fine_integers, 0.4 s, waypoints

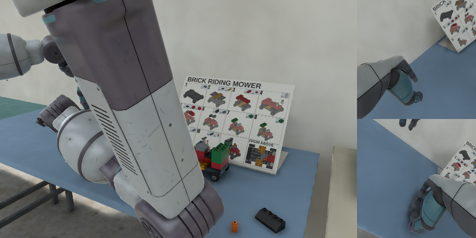R 392 206 12, 0 0 -100, 100 7 0, 32, tips 24 21 139, 24 94 139, 9 54 87. L 559 403 162, -1 1 -100, -100 10 1, 20, tips 21 -30 153, 23 -86 155, 9 -54 93. Base. Camera -119 -468 447, 79 53 -31, 56 -83 -1
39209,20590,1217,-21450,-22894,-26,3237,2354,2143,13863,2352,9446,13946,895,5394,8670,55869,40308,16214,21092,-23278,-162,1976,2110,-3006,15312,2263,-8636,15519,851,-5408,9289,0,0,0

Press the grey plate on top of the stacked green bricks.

41326,16973,7688,-21456,-22894,-41,1747,2359,2645,13764,2452,8945,13846,895,5494,8469,55895,40301,16237,21095,-23281,-159,1990,2118,-2988,15313,2254,-8614,15514,843,-5423,9261,17,-1,1
